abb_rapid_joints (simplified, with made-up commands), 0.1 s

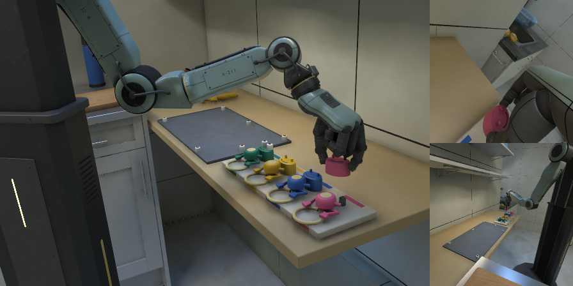R joints 82 17 89 -20 -76 35, 114 -610 102, 1 0 -100, -45 -89 0, 30, tips 19 22 149, 19 88 150, 8 54 76, -13 52 68. Torso joints 771. Base. Camera -778 -619 493, 89 29 -36, 28 -96 -8
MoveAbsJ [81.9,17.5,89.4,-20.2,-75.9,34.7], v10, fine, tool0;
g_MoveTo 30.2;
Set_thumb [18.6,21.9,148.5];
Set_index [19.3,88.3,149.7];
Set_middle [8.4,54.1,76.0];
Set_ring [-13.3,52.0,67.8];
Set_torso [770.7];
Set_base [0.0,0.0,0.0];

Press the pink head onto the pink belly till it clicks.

MoveAbsJ [81.7,20.6,84.4,-28.6,-80.7,49.7], v400, fine, tool0;
g_MoveTo 15.2;
Set_thumb [21.5,53.8,140.6];
Set_index [23.9,58.2,141.2];
Set_middle [8.4,53.7,76.2];
